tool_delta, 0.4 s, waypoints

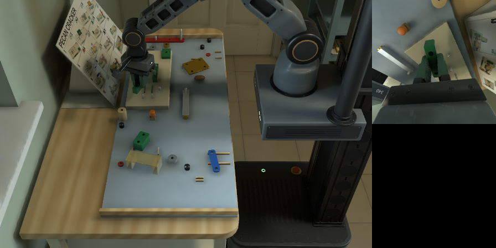R -173 913 1145, 0 100 0, -92 0 40, 17. Base. Camera 1025, -2 70 72, 100 2 0

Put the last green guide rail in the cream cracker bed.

R375556506499500455483 B500500500
